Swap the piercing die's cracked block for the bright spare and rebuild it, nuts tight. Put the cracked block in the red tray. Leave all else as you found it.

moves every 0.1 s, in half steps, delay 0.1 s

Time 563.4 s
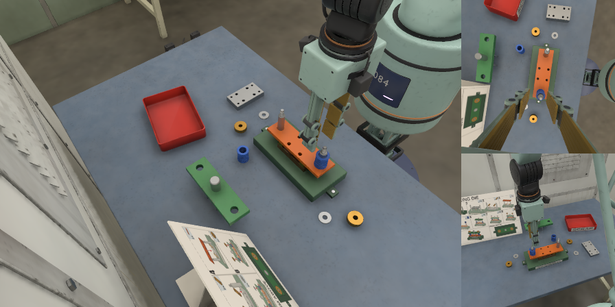C554 R542657369498600500581501559048e568460396

R514580497
R504570502
R500552502
R502530502
R500518500
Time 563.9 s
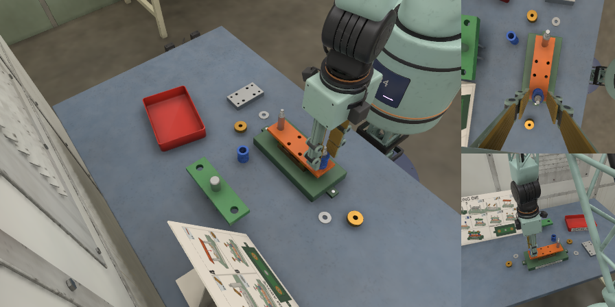C554 R544672369500600500581500559048e559471385

R500508498
R500502500
hold
R500500500500500500475
hold
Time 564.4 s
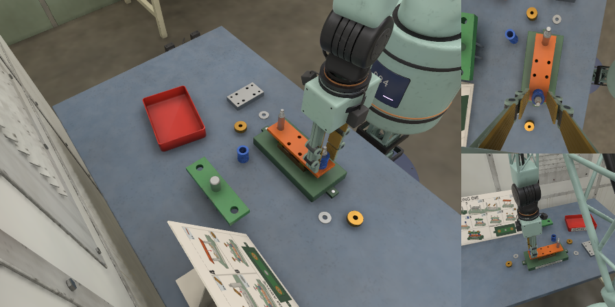C554 R544674369500600500581500559048e557473383

hold
hold
hold
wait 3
R500490500
R500474500
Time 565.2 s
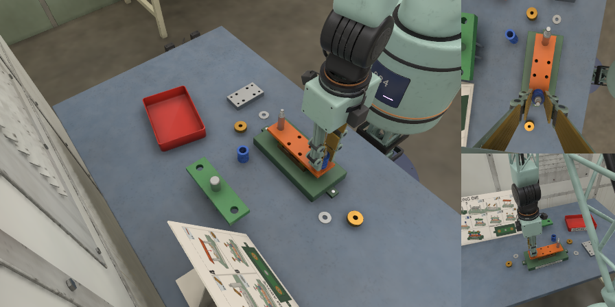C554 R544674369500600500581500559031e557473383

R500454500
R500440500
R500434500
R500432500
R500432498
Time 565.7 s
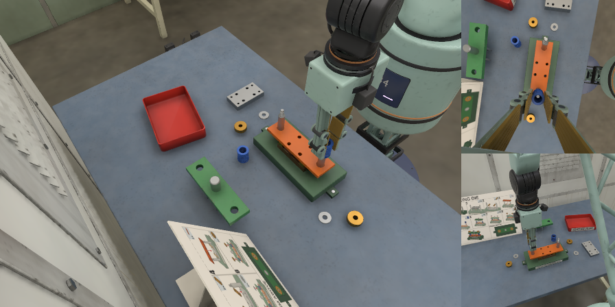C554 R544660369500600499581501559031e565463393

R498432496
R489440487
R475454472
R459488456
R448522443
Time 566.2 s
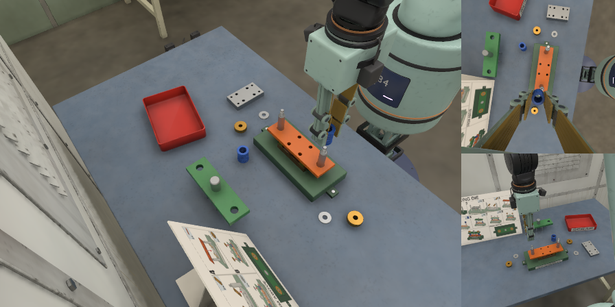C554 R540645364500600500581500559031e575455403

R441552438
R444566442
R453580451
R461590458
R475598470
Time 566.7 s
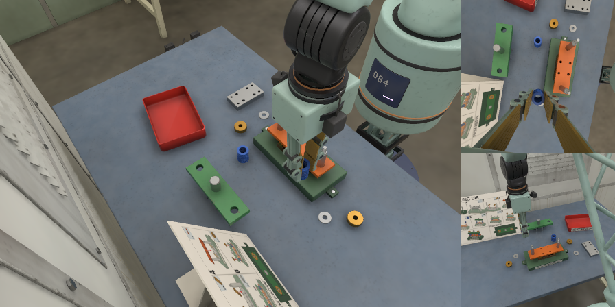C554 R527663350502600502581498559031e558471385

R486602485
R493598495
R498588500
R502568502
R502550502
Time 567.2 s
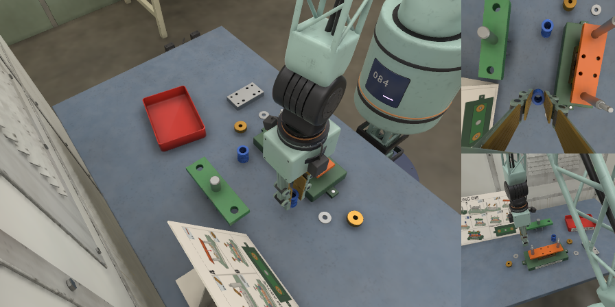C554 R525685348501600501581499559031e547485373

R502530502
R500516500
R500508500
hold
hold
R500500500
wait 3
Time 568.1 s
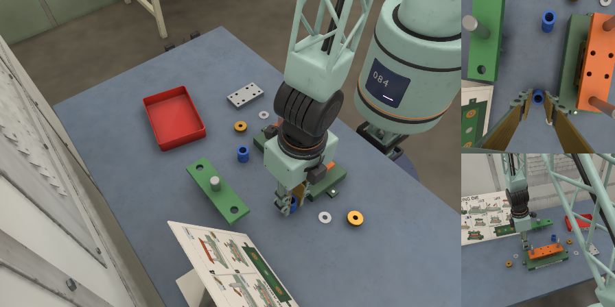C554 R525691348500600500581500559031e543491369

R500500500500500500516
hold
hold
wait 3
R500496500
R500486500
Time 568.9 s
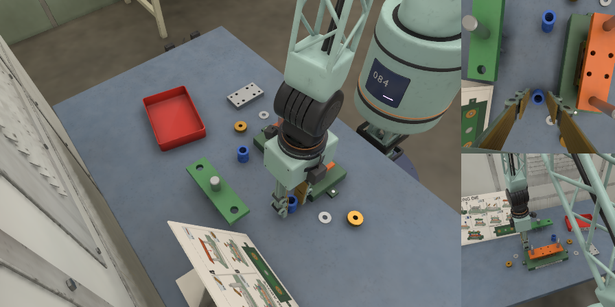C554 R525691348500600500581500559047e543491369

R500468500
R500440500
R502416502
R503400508
R504400520502500500526
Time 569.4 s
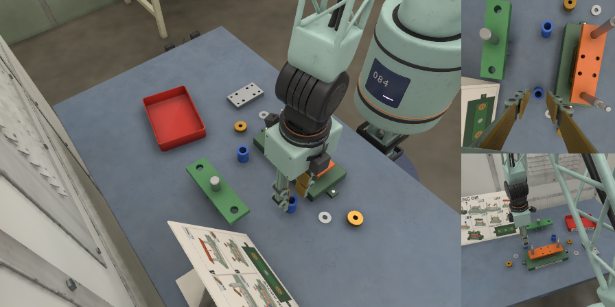C554 R525677348499600499581501559047e552478379

R508408541
R515424565
R519446586
R522468598
R523488604
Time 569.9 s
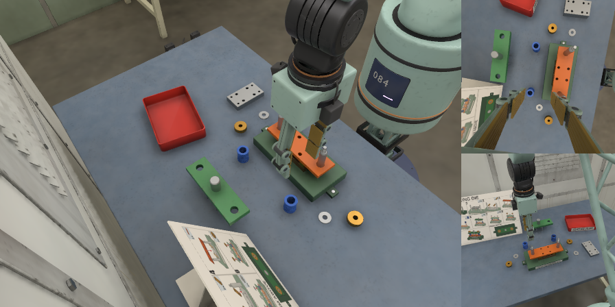C554 R528658361499600499581501559073e561464394

R522510598
R519540580
R512564557
R507582529
R503580512
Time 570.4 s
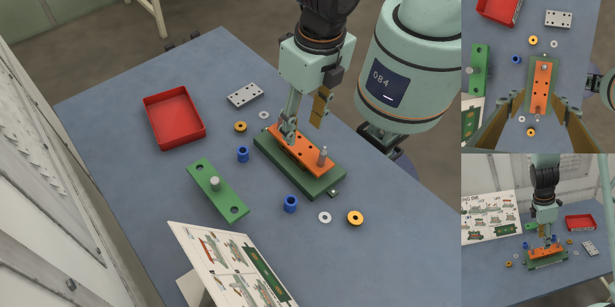C554 R533665384499600499581501559073e551467399

R502566502
R500544500500498500500
R500524498
R498514498
hold
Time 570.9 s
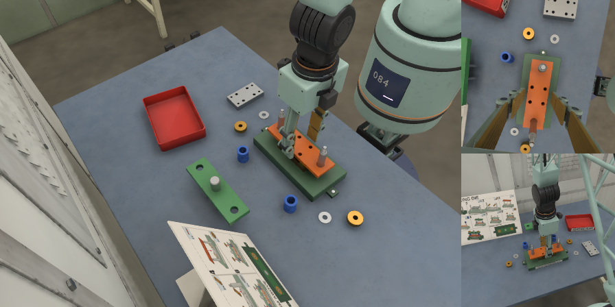C554 R533678384500600500580500560073e542476391

hold
hold
R500500500500500500470
R500500500
hold
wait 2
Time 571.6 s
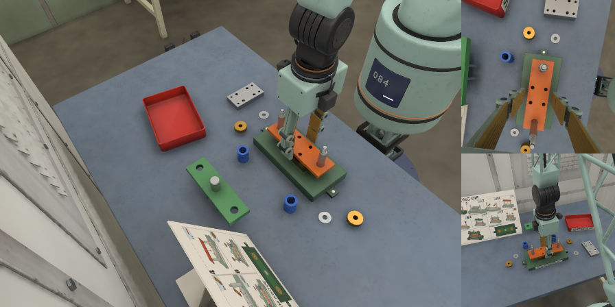C554 R533679384500600500580500560073e542476391

hold
hold
hold
hold
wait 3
R500488500
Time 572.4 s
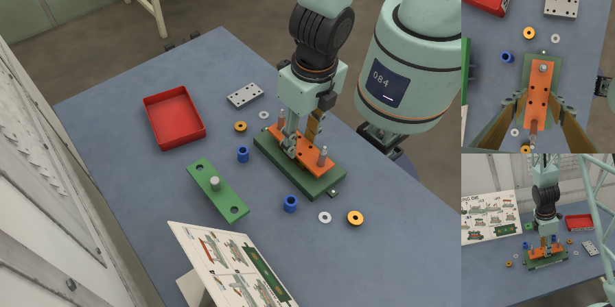C554 R533679384500600500580500560057e542476391

R500472500
R500448500
R500432500
R500420500
R500420500
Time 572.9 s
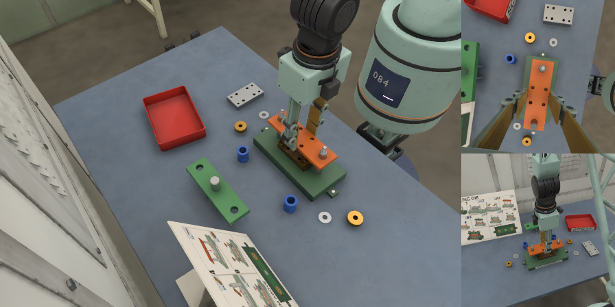C554 R533666384500600500580500560057e552466400

R502420500
R506424497
R520428484
R539438468
R563464449
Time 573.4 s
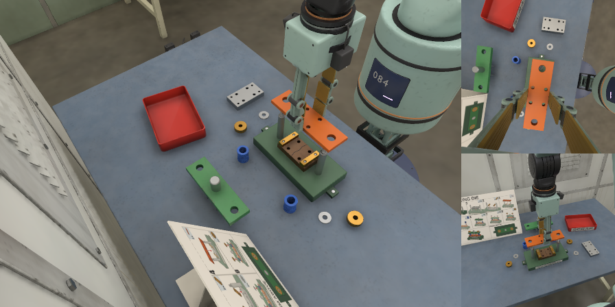C554 R537648381499600500581500559057e571454411

R582490437
R589514430
R589524432498500496500
R588530434
R588532436497500494500
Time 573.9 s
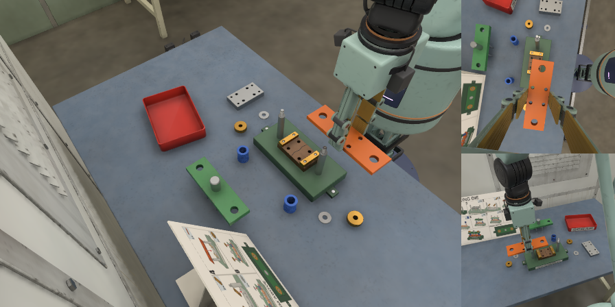C554 R556650366498600501581501559057e581454400

R586534437
R584540437
R578552441
R571566446
R554582458
